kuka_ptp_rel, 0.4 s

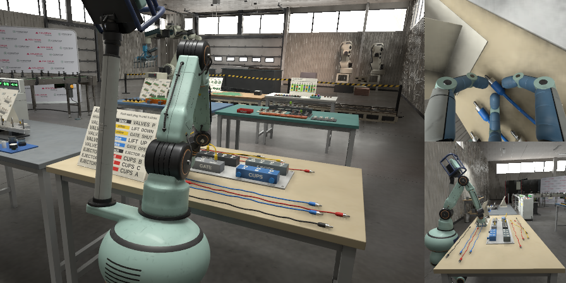R joints -8 16 136 72 35 31, 302 193 8, 0 58 -82, 1 -82 -58, 26, tips 0 -21 132, 19 10 132, -18 10 132. Torso joints 218. Base. Camera -807 -483 510, 89 39 -25, 41 -91 3

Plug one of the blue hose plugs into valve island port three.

PTP_REL {A1 0.16, A2 0.03, A3 -0.12, A4 -0.21, A5 0.11, A6 0.09}
GRIP(19.0)
SET_thumb({thumb_x 0.0, thumb_y 4.9, thumb_z 0.0})
SET_index({index_x -4.3, index_y -1.8, index_z 0.4})
SET_middle({middle_x 4.0, middle_y -2.0, middle_z 0.4})
